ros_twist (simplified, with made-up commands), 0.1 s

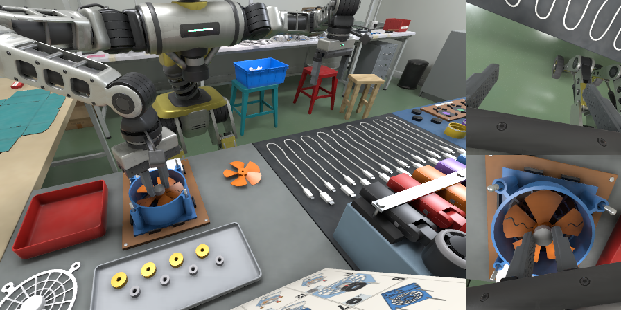R 399 -237 870, 0 0 -100, 28 -96 0, 24. L 266 381 972, 0 0 -100, 0 -100 0, 110. Base. Camera 789 -259 1223, -70 38 -60, 47 88 0

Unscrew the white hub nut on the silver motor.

right_twist: {linear: {x: 0.000, y: 0.000, z: 0.000}, angular: {x: 0.01, y: 0.00, z: -0.26}}
right_gripper: {position: 0.000}
left_twist: {linear: {x: 0.000, y: 0.000, z: 0.000}, angular: {x: 0.00, y: 0.00, z: 0.00}}
left_gripper: {position: 0.110}
cmd_vel: {linear: {x: 0.000, y: 0.000}, angular: {z: 0.00}}
